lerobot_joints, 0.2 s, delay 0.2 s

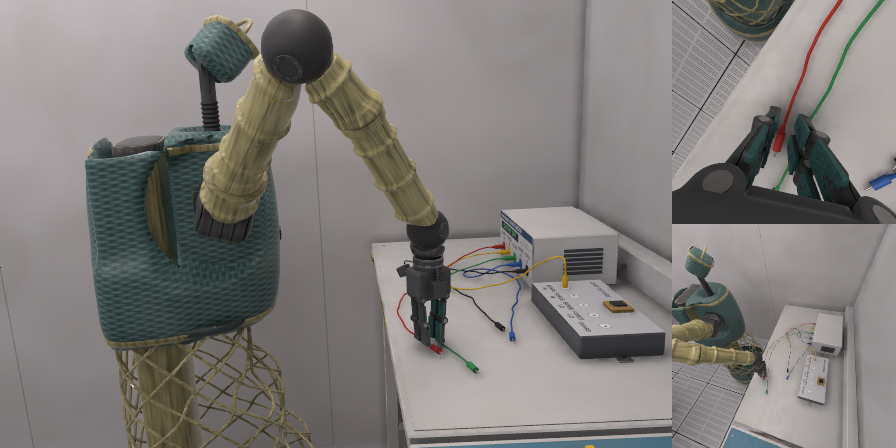R joints 162 45 -10 134 -73 -39 116, 479 -421 884, 0 0 -100, 97 23 0, 22. Torso joints 598. Base. Camera 110 -1640 1441, 14 96 -24, 99 -16 -5
{"j1.pos": 161.8, "j2.pos": 44.8, "j3.pos": -10.2, "j4.pos": 134.3, "j5.pos": -72.5, "j6.pos": -39.2, "j7.pos": 115.7, "grip.pos": 19, "t1.pos": 598.0, "forward.pos": 0.0, "left.pos": 0.0, "turn_left.pos": 0.0}

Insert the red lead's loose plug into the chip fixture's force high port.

{"j1.pos": 160.8, "j2.pos": 44.9, "j3.pos": -10.3, "j4.pos": 134.0, "j5.pos": -73.3, "j6.pos": -38.6, "j7.pos": 115.2, "grip.pos": 19, "t1.pos": 598.0, "forward.pos": 0.0, "left.pos": 0.0, "turn_left.pos": 0.0}
